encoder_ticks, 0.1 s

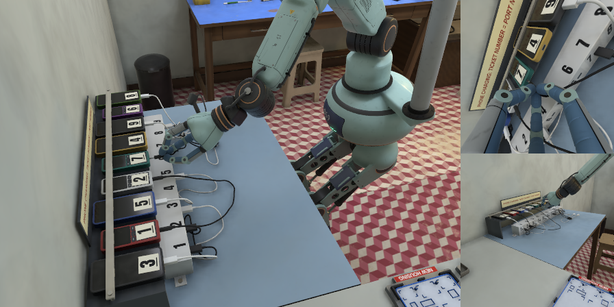R joints -33 36 89 -99 36 -61, 651 277 117, 83 -10 -55, -55 6 -83, 3, tips 0 -11 148, 9 1 146, -8 2 146. Torso joints 203. Base. Camera 659 923 672, -18 -73 -66, -97 25 0
1675,2457,3060,927,2452,1354,3,0,-11,148,9,1,146,-8,2,146,203,0,0,2048

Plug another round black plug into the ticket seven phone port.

1675,2457,3059,927,2452,1354,0,0,-10,147,2,-1,142,-1,0,142,203,0,0,2048
